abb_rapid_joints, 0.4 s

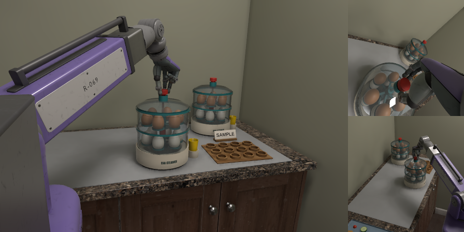R joints 42 110 63 -2 -74 2, 518 -407 270, -1 0 -100, 72 -70 -1, 37, tips 11 20 121, 23 72 123, 7 71 122, -8 29 65, -18 31 57. Torso joints 698. Base. Camera -388 -167 440, 92 -29 -27, -29 -96 3
MoveAbsJ [41.9,110.1,63.5,-1.8,-73.8,2.2], vmax, fine, tool0;
g_MoveTo 37.0;
Set_thumb [11.4,19.7,121.1];
Set_index [23.5,72.0,122.5];
Set_middle [6.5,71.3,122.3];
Set_ring [-7.6,28.8,64.7];
Set_little [-17.5,30.8,57.0];
Set_torso [698.2];
Set_base [0.0,0.0,0.0];

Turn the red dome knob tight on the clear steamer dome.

MoveAbsJ [50.4,108.2,117.3,31.0,-87.7,-54.8], vmax, fine, tool0;
g_MoveTo 37.5;
Set_thumb [14.4,20.7,122.1];
Set_index [23.5,73.0,123.5];
Set_middle [6.5,73.3,123.3];
Set_ring [-8.8,30.9,76.4];
Set_little [-17.4,31.7,67.9];
Set_base [0.0,0.1,0.0];
